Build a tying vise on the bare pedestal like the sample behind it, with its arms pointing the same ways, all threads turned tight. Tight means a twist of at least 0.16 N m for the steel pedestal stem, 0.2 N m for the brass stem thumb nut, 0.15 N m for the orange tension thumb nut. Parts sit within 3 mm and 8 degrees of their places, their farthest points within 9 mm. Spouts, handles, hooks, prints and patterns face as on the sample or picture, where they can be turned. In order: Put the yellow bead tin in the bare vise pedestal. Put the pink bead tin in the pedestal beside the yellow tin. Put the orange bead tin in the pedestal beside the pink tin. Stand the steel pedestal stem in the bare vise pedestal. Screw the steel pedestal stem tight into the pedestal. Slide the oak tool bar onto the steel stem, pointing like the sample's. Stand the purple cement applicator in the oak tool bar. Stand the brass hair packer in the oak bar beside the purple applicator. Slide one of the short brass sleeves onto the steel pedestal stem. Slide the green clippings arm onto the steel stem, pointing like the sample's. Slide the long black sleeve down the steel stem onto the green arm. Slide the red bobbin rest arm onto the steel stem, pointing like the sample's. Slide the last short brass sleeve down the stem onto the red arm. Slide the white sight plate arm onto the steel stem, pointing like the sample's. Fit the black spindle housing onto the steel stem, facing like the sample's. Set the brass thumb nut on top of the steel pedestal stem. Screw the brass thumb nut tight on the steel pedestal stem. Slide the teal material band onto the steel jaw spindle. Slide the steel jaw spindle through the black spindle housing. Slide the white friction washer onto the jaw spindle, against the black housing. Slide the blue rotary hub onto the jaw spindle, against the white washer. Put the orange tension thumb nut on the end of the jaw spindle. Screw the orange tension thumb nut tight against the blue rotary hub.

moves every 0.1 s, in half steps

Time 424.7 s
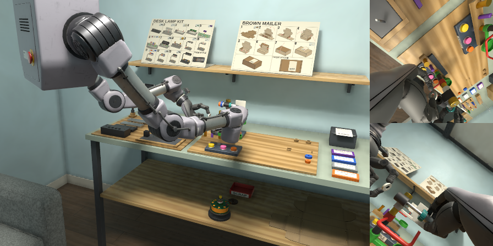C517 R559595600530550581512414549011t515532625i522559625m505557625r488543556l472540551e484571498 L529597613592501460501400499008t516470608i522440609m505456567r488459559l473462554e423571576

R500498502
hold
R498500502
hold
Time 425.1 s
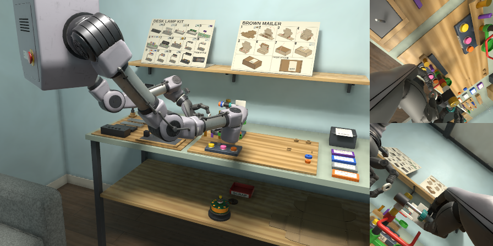C517 R558595600530550581512414549011t515532625i522559625m505557625r488543556l472540551e484571498 L529596613592501460501400499008t516470608i522440609m505456567r488459559l473462554e423571576

hold
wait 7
R496500501
R494500501
R493500503
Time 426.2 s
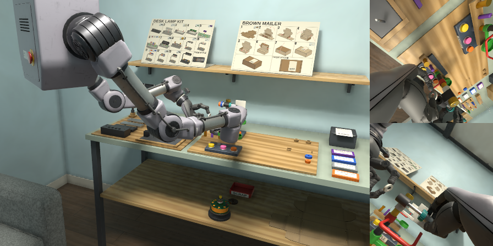C517 R557595600530550581512414549011t515532625i522559625m505557625r488543556l472540551e483572498 L529597613592501460501400499008t516470608i522440609m505456567r488459559l473462554e423571576

R495498503
hold
hold
hold
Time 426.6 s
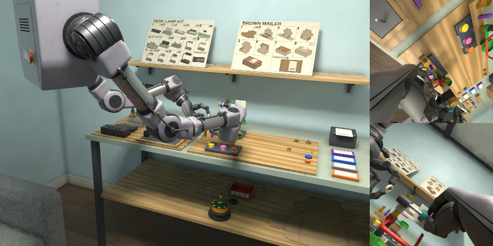C517 R557595601530550581512414549011t515532625i522559625m505557625r488543556l472540551e482572499 L529597613592501460501400499008t516470608i522440609m505456567r488459559l473462554e423571576

R491500505
R483500508
R476500511
R478500509
